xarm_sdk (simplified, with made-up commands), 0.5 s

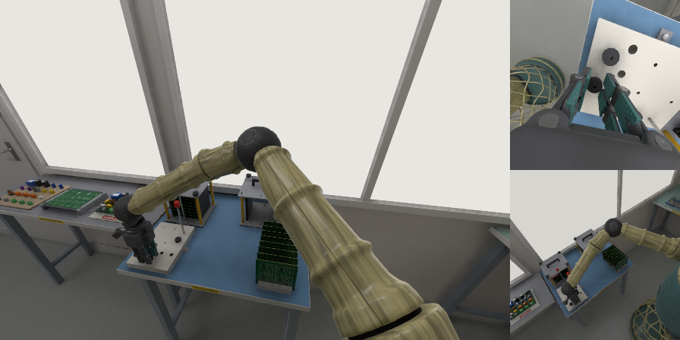R 715 249 913, -1 0 -100, 90 -43 -1, 24. Base. Camera 139 -24 1554, 85 -23 -48, -26 -97 0
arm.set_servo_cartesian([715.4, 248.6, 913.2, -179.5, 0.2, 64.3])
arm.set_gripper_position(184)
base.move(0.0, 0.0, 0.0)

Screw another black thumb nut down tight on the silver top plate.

arm.set_servo_cartesian([716.5, 246.5, 1036.1, -179.6, 0.3, 64.6])
arm.set_gripper_position(3)
